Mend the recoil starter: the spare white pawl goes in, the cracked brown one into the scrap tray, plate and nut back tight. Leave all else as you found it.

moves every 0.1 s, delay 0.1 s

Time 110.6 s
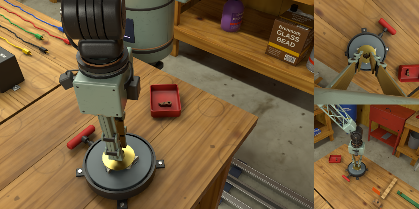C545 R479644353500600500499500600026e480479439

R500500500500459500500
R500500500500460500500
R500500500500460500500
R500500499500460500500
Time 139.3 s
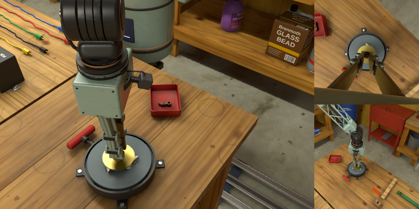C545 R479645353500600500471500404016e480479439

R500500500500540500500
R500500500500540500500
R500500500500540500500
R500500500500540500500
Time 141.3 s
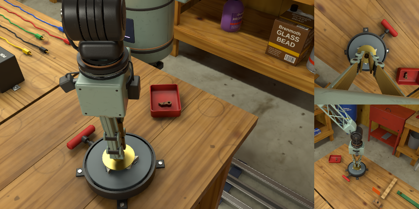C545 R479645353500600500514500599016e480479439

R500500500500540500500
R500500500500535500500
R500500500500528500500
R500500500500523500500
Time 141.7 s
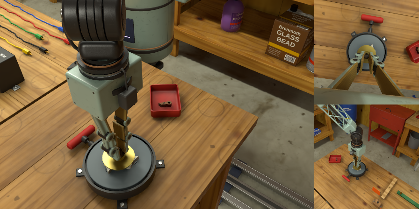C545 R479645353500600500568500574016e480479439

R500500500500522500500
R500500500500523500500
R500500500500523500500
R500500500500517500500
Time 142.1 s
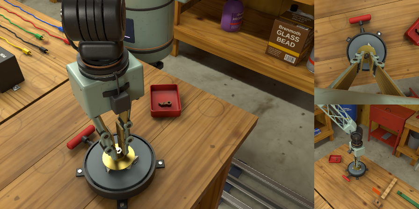C545 R479645353500600500586500551016e480479439

hold
hold
R500500500500502500513
hold
hold
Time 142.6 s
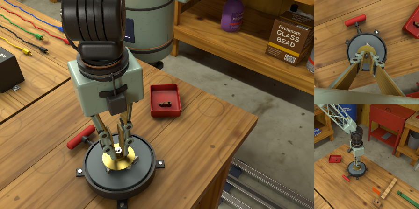C545 R479645353500600500591500543016e480479439

hold
hold
hold
hold
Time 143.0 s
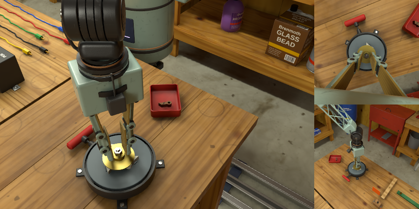C545 R479645353500600500591500541030e480479439

R500494500
R500485500500500500540
R500473502
R500463505
R500458514
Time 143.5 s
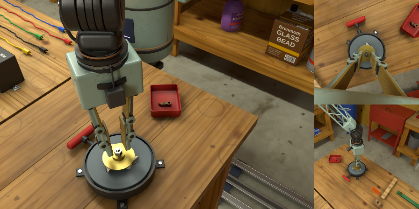C545 R479639353500600500591500541034e480476442

R501459521
R501464524
R500470523
R500478518
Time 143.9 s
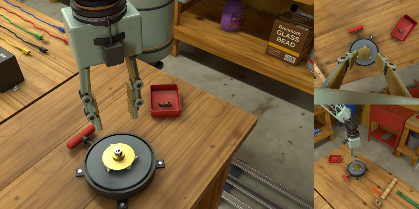C545 R479620362500600499591501541070e480461458

R500484511
R500492506
R500498503
hold
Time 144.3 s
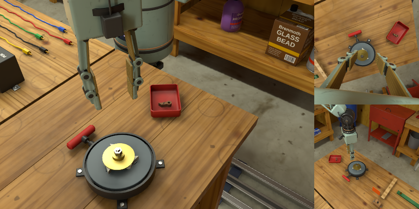C545 R479613367500600499591500541070e480458462

hold
hold
hold
hold
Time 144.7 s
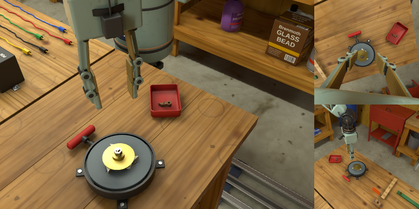C545 R479614367500600500591500541070e480458461

hold
hold
hold
hold
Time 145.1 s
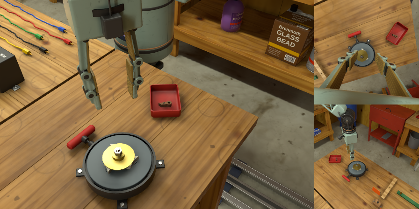C545 R479614367500600500591500541070e480458461

hold
hold
hold
hold
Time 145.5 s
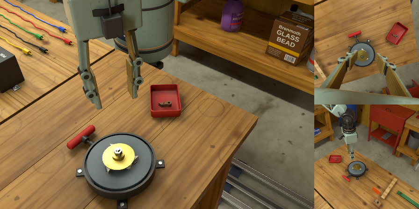C545 R479614367500600500591500541070e480458461

done
